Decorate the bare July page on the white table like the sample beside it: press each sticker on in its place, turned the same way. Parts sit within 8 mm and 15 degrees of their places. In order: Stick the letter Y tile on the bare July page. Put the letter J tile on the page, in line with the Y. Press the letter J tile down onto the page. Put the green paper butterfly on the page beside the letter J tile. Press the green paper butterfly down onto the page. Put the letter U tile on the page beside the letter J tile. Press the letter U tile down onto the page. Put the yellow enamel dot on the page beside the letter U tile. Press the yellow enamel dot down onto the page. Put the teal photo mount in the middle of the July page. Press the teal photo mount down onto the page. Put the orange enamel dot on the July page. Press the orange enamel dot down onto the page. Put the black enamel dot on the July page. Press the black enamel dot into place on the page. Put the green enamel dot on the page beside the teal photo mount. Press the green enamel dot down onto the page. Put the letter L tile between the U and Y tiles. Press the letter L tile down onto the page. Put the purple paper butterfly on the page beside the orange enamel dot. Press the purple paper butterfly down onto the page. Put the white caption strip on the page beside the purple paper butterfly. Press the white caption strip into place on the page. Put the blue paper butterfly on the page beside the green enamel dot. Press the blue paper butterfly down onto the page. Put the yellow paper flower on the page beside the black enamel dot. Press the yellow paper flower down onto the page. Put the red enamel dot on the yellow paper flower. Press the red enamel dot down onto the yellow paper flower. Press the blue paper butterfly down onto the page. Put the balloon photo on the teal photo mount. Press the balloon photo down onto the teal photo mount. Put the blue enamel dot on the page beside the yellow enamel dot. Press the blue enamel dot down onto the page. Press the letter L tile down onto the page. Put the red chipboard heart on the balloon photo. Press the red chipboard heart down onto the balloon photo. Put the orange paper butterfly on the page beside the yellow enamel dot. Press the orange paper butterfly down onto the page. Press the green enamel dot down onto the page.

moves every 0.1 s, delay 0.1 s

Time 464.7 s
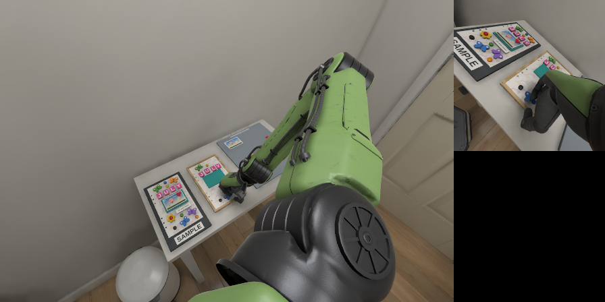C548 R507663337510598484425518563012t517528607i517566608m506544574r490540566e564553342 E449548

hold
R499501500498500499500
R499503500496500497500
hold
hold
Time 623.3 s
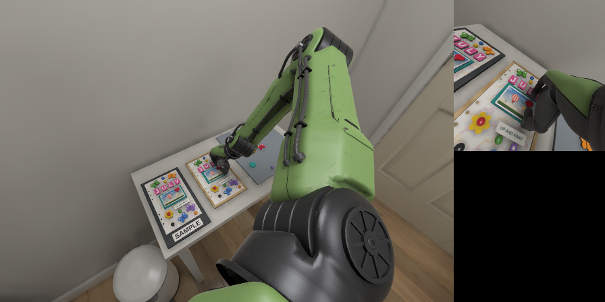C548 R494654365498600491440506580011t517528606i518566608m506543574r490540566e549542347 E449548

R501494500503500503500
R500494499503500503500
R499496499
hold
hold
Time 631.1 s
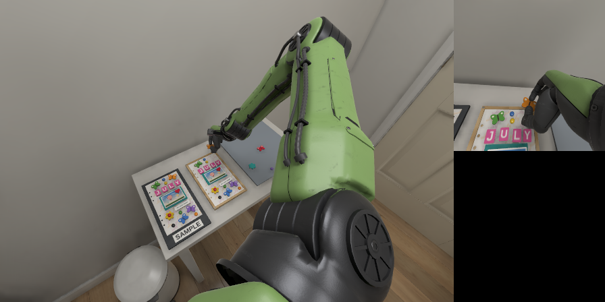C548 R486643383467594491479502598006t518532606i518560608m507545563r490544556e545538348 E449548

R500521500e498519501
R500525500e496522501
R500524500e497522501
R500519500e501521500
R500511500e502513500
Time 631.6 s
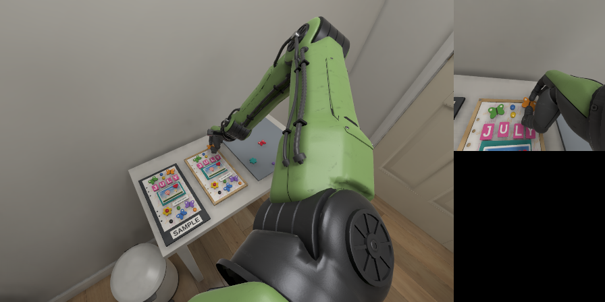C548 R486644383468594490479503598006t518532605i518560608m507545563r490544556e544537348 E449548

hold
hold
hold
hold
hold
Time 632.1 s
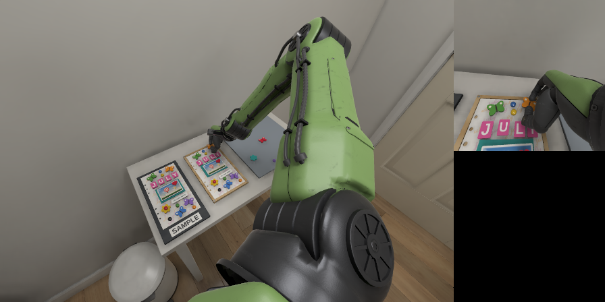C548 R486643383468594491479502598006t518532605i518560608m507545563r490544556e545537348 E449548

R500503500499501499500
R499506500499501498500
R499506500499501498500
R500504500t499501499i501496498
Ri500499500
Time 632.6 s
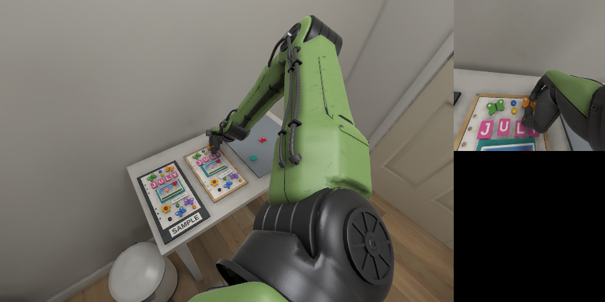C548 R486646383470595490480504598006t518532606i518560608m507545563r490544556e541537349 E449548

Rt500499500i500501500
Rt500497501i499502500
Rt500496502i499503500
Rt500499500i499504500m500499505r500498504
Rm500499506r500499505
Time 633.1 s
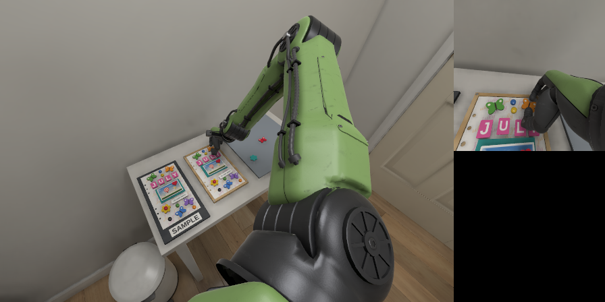C548 R486646383470595490480504598011t517529607i518564608m507545564r490543557e541537349 E449548

Rt501500500m500500506r500499505
Rm500500506r500499505
R499499500m500499505r500499504
R500497500r500499504
R500496499501499501500r500499502
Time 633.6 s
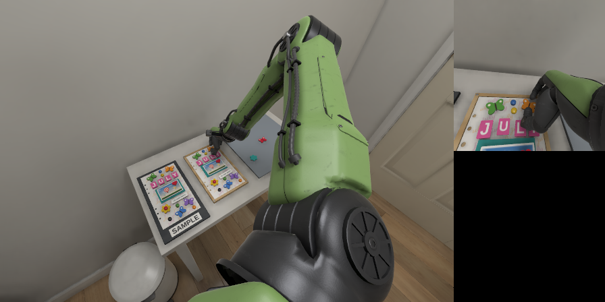C548 R486645383469595490480504598011t518529607i517566608m507543573r490541565e541537349 E449548

R500495499501499502500t499499500
R500494500501497501500
R500494501500493501500
R500494501500490500500
R500494501501487499500
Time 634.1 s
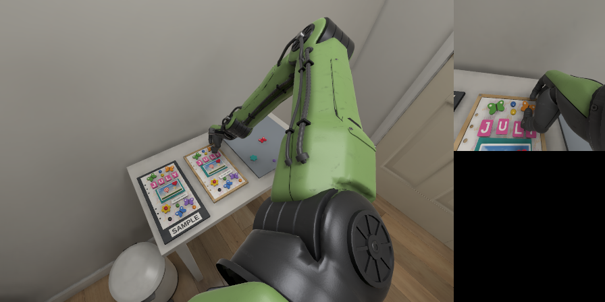C548 R486642383469594488471503596012t517528607i517566608m507543574r490540566e548538347 E449548

R500494501501484498500
R500494501502482498500
R500494500502481498500
R501494500503481498500
R502494500503482498500
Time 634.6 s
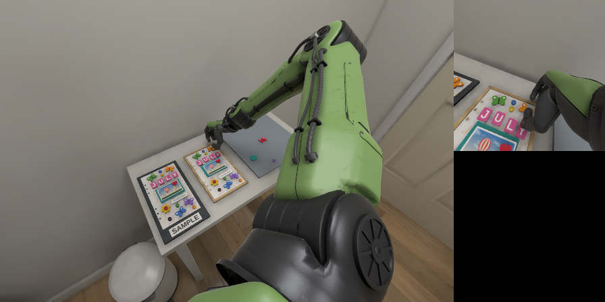C548 R486639383477596483444502583012t517528607i517566608m507543574r490540566e552538346 E449548

R502494500503482498500
R502494499503482498500
R502495499504482498500
R502495499504483498500
R502495498504482498500
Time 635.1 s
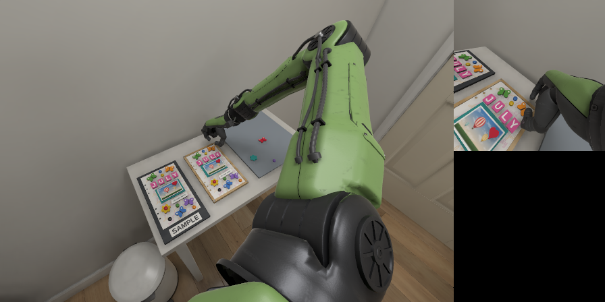C548 R488637383487598483419499559012t517528607i517566608m507543574r490540566e553538345 E449548

R503495498504482498500
R503496499504483498500
R503497498503484497500
R503498498503486497500
R502500498502489497500
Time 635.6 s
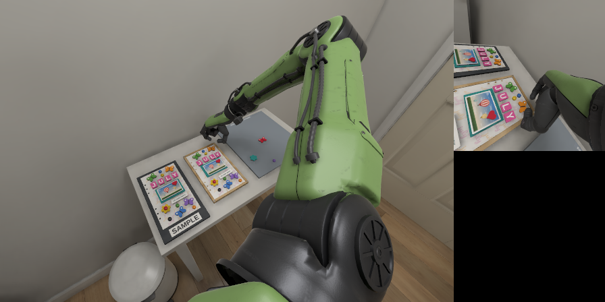C548 R490634383497599487404500528012t517528607i517566608m507543574r490540566e550536346 E449548

R501501499502492497500
hold
hold
hold
R500505500e500506500
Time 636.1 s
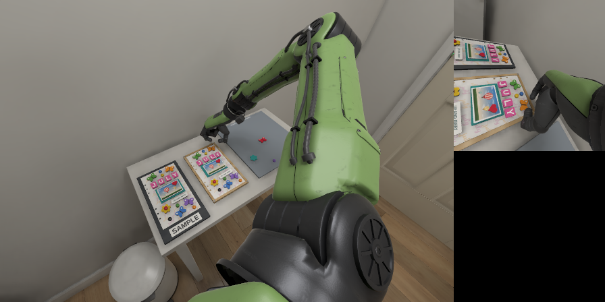C548 R490635382500599489402502521012t517528607i517566608m507543574r490540566e548536347 E449548

R500513500e500514500
R500519500e500519500
R500519500e500519500
R500513500e500514500
R499505500e500506500
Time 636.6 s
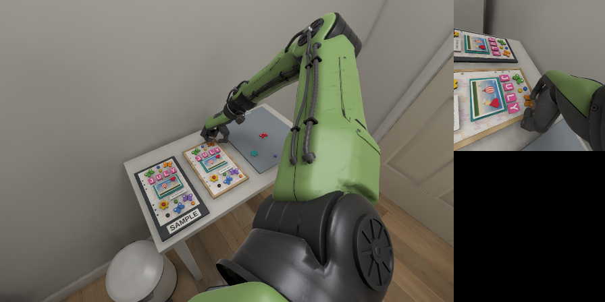C548 R490635382500599489402502521012t517528607i517566608m507543574r490540566e548536346 E449548

hold
hold
hold
hold
R500502499501500500500
R500504499502500499500
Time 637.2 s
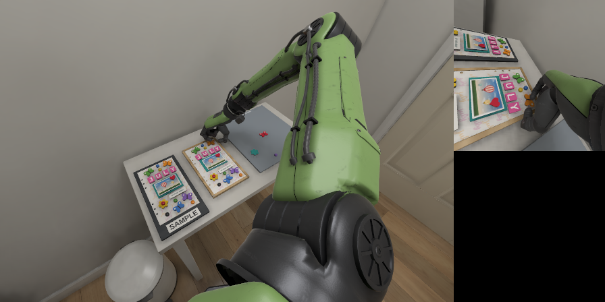C548 R490635382500599490402502521012t517528607i517566608m507543574r490540566e548536347 E449548

hold
R500502500
hold
hold
hold
R500501501500501499500
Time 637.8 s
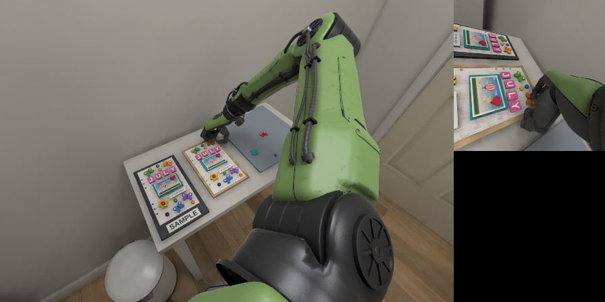C548 R490636382501600491402503522012t517528607i517566608m507543574r490540566e548536347 E449548

hold
R500502501501500498500
R500503500501500498500
hold
Ri500501500
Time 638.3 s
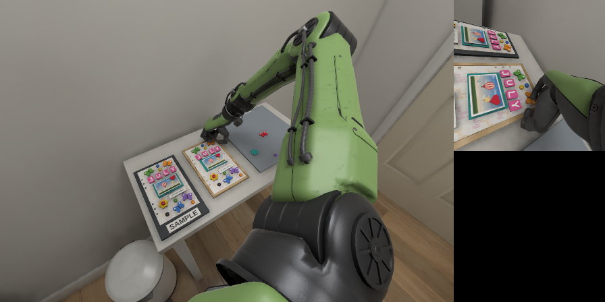C548 R490637383503600492403505522012t517528607i517565608m507543574r490540566e546535347 E449548

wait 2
R500499500500500501500
R500497500i500501501
R500498500500500501500
hold
R499501500
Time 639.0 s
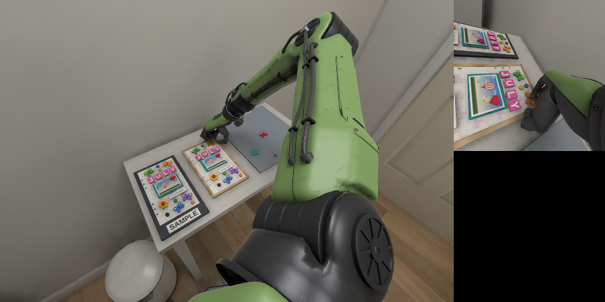C548 R491637383502600492403504523012t517528607i518566608m507543574r490540566e547536347 E449548

R499503500500500499500
R500502500500500498500
hold
R500499500500500501500
R500498500
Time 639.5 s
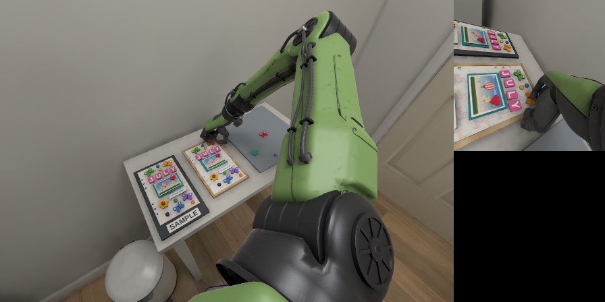C548 R491637383504600492403505522012t517528607i518566608m507543574r490540566e546535347 E449548

hold
hold
R500501500
R500503500500500499500
hold
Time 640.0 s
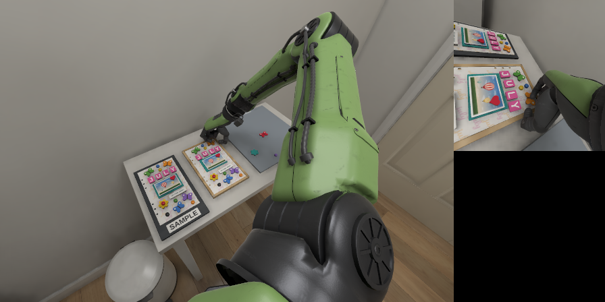C548 R491637383503600492403505523012t517528607i518567608m507543574r490540566e546536347 E449548

hold
R500499499
R500497499500500502500
R500497500
R500497500499499501500
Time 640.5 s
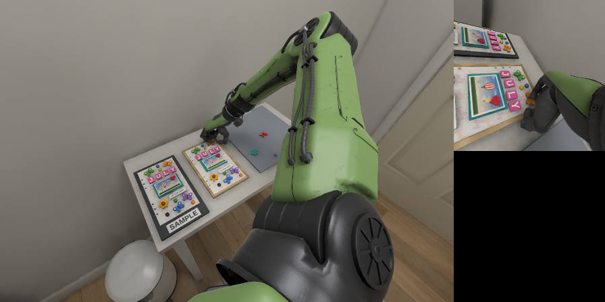C548 R490637383502600492403503523012t517528607i518566608m507543574r490540566e548536347 E449548

R500496500498499501500
R500495501498499502500
R502495504
R505496507500499501500
R507499510502500500500
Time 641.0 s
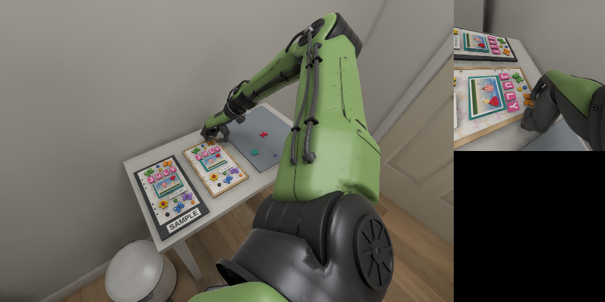C548 R491634384500599490402502521012t517528607i518566608m507543574r490540566e549536346 E449548

R508502511502501500500
R507504508502502499500
R505504505502501499500
hold
hold
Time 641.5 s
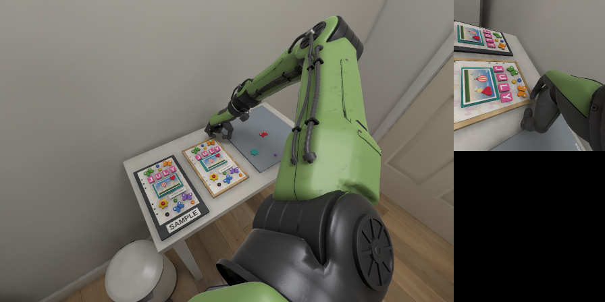C548 R495635388500600493403502522012t517528607i518566608m507543574r490540566e550537346 E449548

hold
R499504499501502499500
R499507499501503498500
R499506499501502498500
R499503499
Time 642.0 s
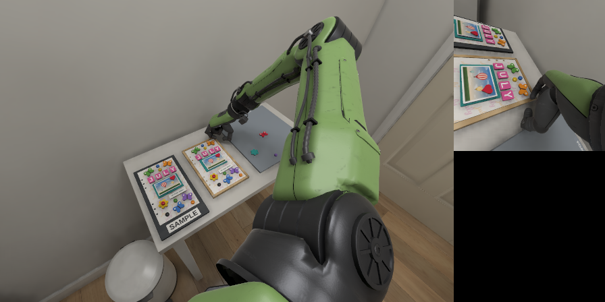C548 R494637388503600495403504525012t517528607i518566608m507543574r490540566e549537347 E449548

hold
R499501499
R499500499
hold
hold
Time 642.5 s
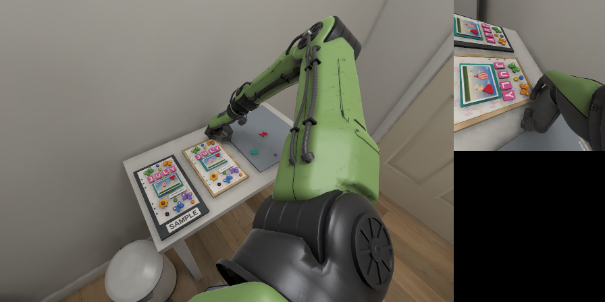C548 R494637387502600495403504525012t517528607i518566608m507543574r490540566e549537347 E449548

hold
hold
R500500499
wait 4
R499499499
hold
R500500499
hold
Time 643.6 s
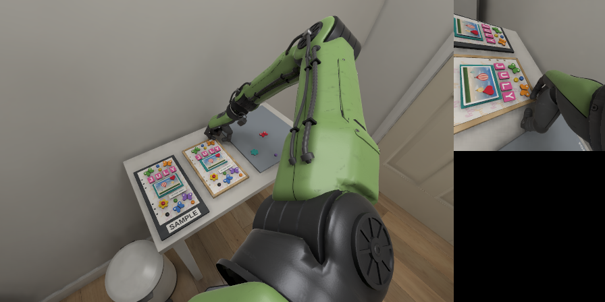C548 R494638387503600495403504525012t517528607i518566608m507543574r490540566e548537347 E449548

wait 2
R501500501i500499499
R501499502
R501497502500499501500
R500494502499498502500
R500495501
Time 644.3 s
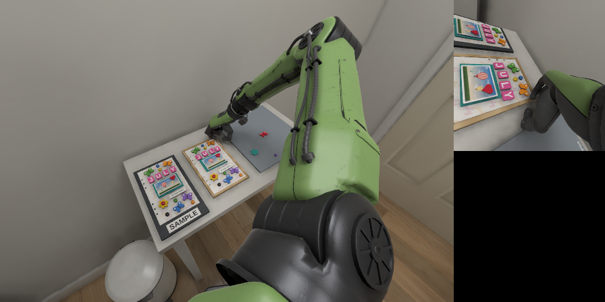C548 R494636388501600494403503524012t517528607i518566607m507543574r490540566e549537346 E449548

hold
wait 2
R500496500e500496500
R500488500e500489500
R500480499e500482500
R500475499e500478500
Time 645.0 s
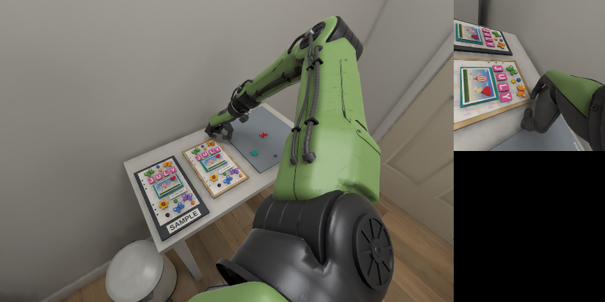C548 R494636388501600494403502524012t517528607i518566607m507543574r490540566e549536346 E449548

R500473499e501477500
R501473499e500477500
R501476499e500478500
R501476498e500478500
R501477498e500478500
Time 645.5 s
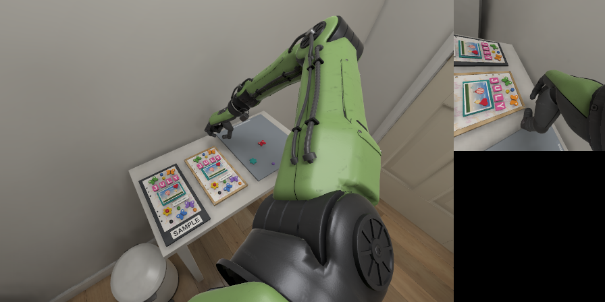C548 R494635388500600493403502523012t517528607i518566607m507543574r490540566e549536346 E449548

R501480498e500479500
R501487498e500484500
hold
hold
hold
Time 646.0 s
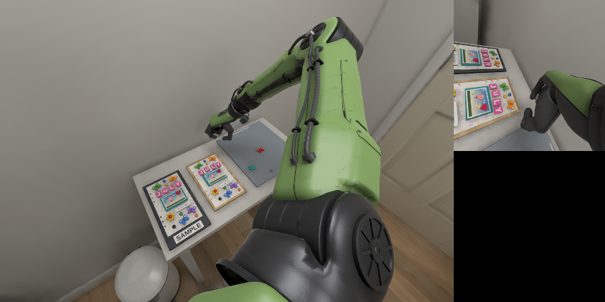C548 R495636388501600494403502524012t517528607i518566607m507543574r490540566e550537347 E449548

hold
hold
R498501495499501502500
R496504489499504504500
R495511480499508505500
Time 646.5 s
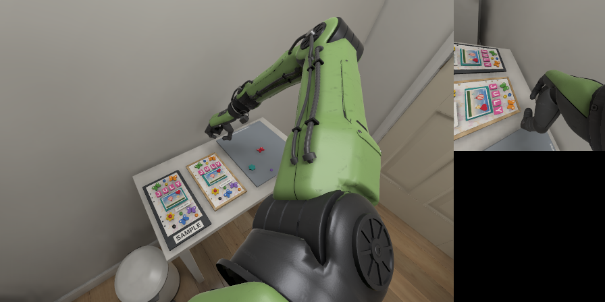C548 R494636387500600493403501524012t517528607i518566607m507543574r490540566e550537346 E449548

R496518471499511505500
R497525464499513504500
R499527461500515502500
R503525460500516499500
R507522460501516497500
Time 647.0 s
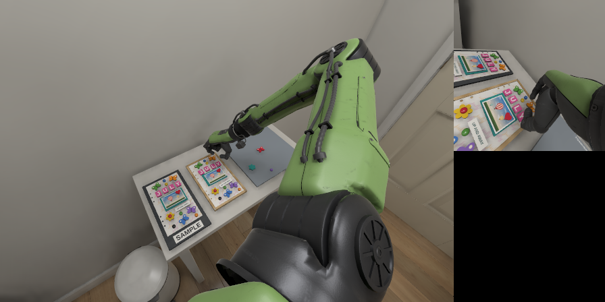C548 R492647371491599493410495544012t517528607i518566607m507543574r490540566e561546343 E449548

R512519459501516495500
R516515460500516494500
R517511465500514494500
R517508472500511495500
R514505481499508496500
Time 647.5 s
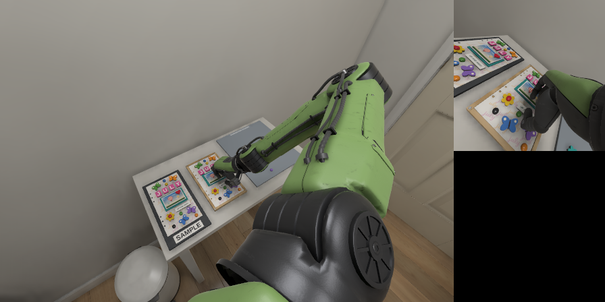C548 R499656350498600496427501568012t517528607i518566607m507543574r490540566e569554339 E449548

R510504489499505497500
R504504495498503500500
R501504498496501503500
R500504500
R500503500499499501500
